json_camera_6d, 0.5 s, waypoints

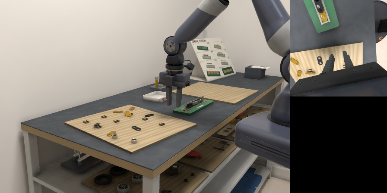R 112 26 1130, 0 97 26, 81 15 -57, 30. Base. Camera 381, 1 -97 -25
{"arm": {"position": [0.112, 0.026, 1.130], "rotation": [0.586, -0.211, 0.782, 0.810, 0.150, -0.567], "gripper": 0.030}, "base": [0.000, 0.000, 0.000]}

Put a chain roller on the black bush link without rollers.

{"arm": {"position": [0.008, 0.068, 0.965], "rotation": [0.586, -0.202, 0.785, 0.810, 0.157, -0.565], "gripper": 0.030}, "base": [0.000, 0.000, 0.000]}
